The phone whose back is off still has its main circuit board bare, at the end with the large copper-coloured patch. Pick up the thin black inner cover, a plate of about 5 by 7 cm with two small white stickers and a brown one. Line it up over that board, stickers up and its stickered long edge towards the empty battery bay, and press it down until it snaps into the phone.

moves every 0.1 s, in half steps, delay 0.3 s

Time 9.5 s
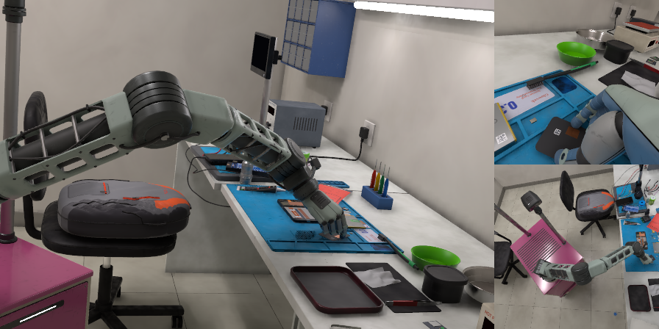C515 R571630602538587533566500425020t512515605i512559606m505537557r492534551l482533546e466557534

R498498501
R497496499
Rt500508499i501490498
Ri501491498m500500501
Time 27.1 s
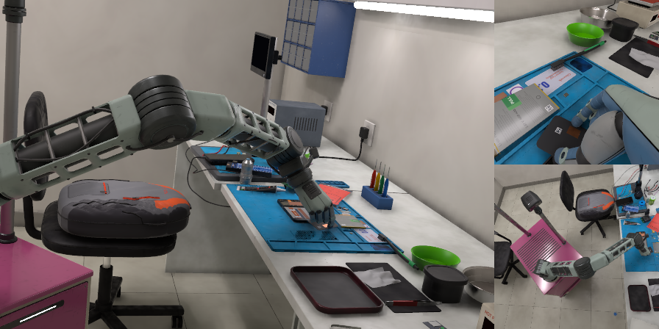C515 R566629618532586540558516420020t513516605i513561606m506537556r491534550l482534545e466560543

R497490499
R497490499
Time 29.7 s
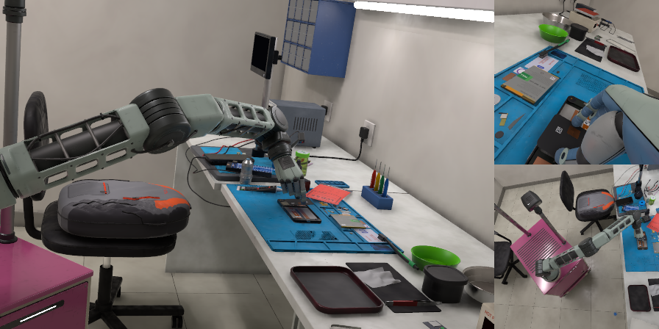C515 R551624643537593507524498403020t513516605i513561605m506537557r491534550l482534545e460573583

hold
hold
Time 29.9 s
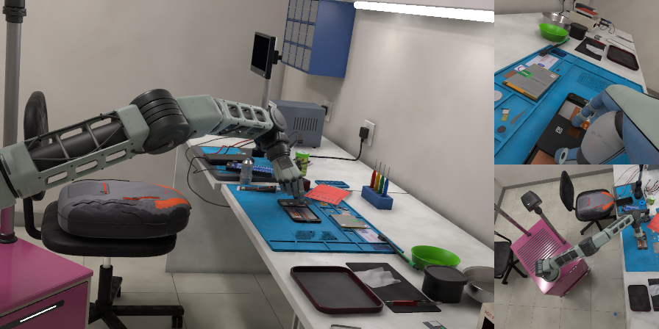C515 R551625644537593507524498403020t513516605i513561605m506537557r491534550l482534545e460573584

hold
hold
R497494499
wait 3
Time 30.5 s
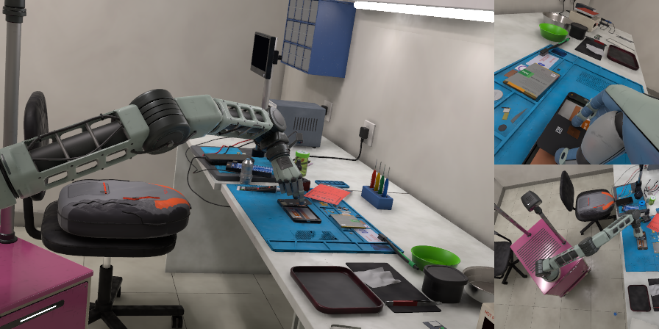C515 R551624644537593507524498403020t513516605i513561605m506537557r491534550l482534545e460573584

R492498518
R489500538
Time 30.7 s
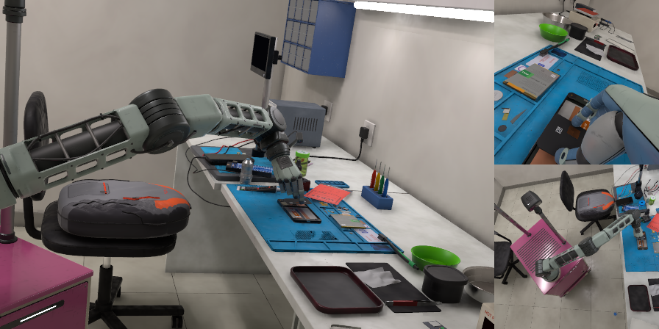C515 R551624644537593507524498403020t513516605i513561605m506537557r491534550l482534545e460573584

R488502541500498500500
R489504531
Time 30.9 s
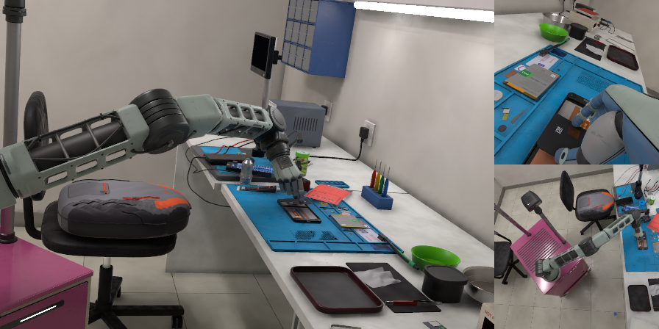C515 R550624646537593507524498403020t513516605i513561605m506537557r491534550l482534545e460574586

R492508515
R496512505
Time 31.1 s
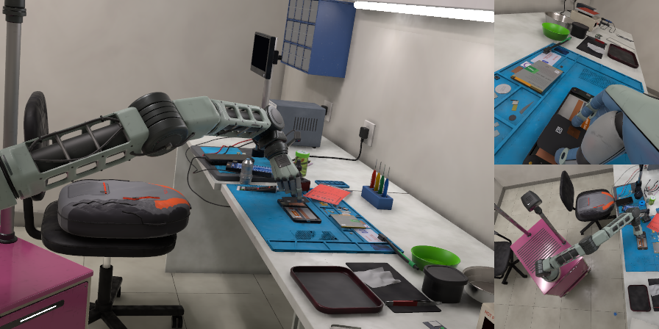C515 R549625650536593508524498403020t513516605i513561605m506537557r491534550l482534545e458577590

R497510499
R498506501
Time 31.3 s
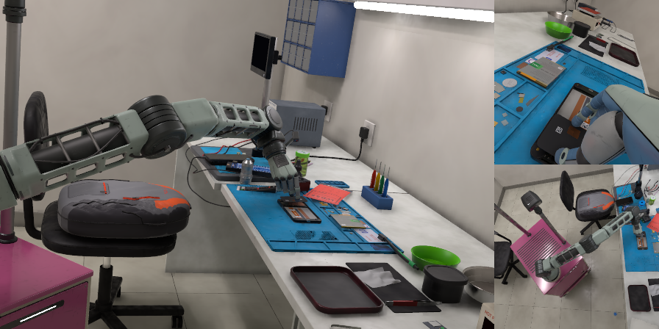C515 R548626652536593508525498403020t513516605i513561605m506537557r491534550l482534545e458579592

hold
hold
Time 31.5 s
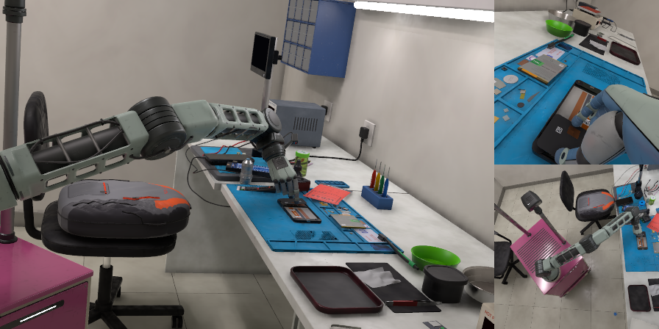C515 R548628653536593508525498403020t513516605i513561605m506537557r491534550l482534545e458579592

hold
hold
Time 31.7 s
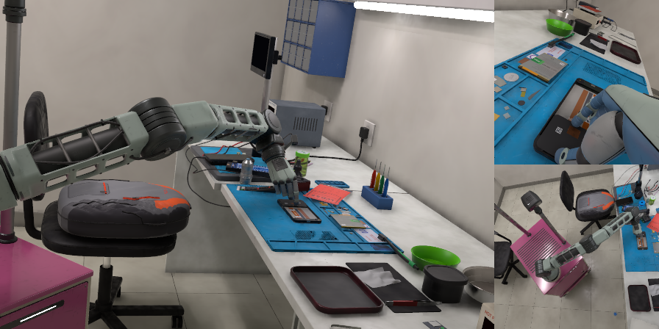C515 R548628653536593508525498403020t513516605i513561605m506537557r491534550l482534545e458579592

Rm500500501l500500501
Rt500503499i500497499m500500502r500500501
Rt500499500i500501500m500499504r500500503l500500501
Rt500497500i500504500m500500504r500500504l501498503
Ri500505500m500500504r500500504
Rt499496500r500500502
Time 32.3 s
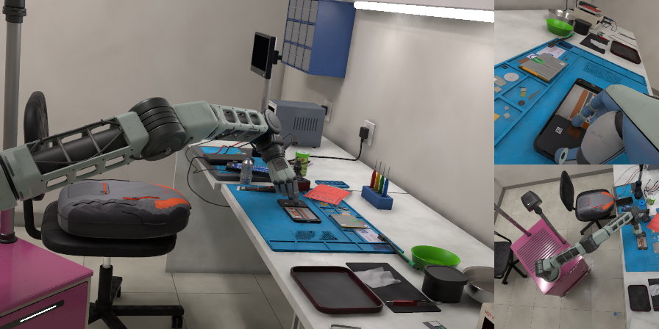C515 R548628653536593508525498403020t513516604i513561605m506537558r491534551l482534546e458579592

Ri500501500r500500501l500500501
Rt499497500
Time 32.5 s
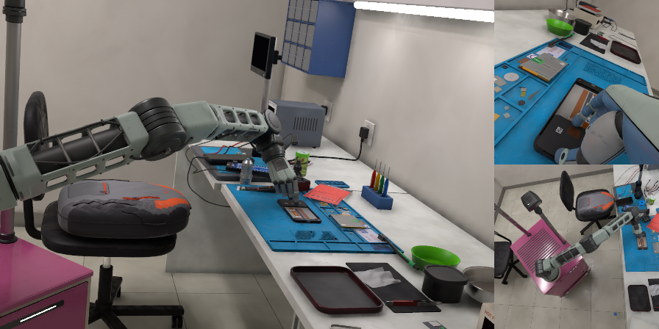C515 R548628653536593508525498403022t513516604i513563605m506537561r491534554l482533548e458579592

Rt499497500
R497492499
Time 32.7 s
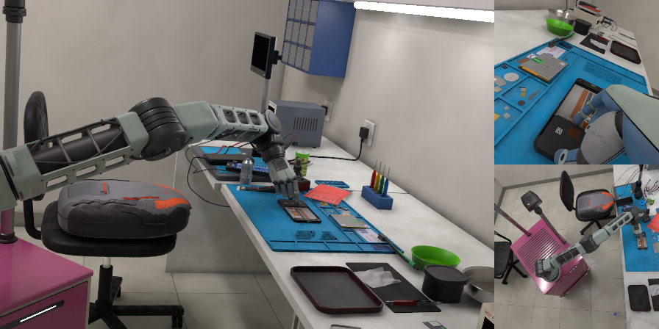C515 R548628653536593508525498403024t513514604i513566605m506537563r492534555l482532549e458579592

R498488501
R494488515t500501500
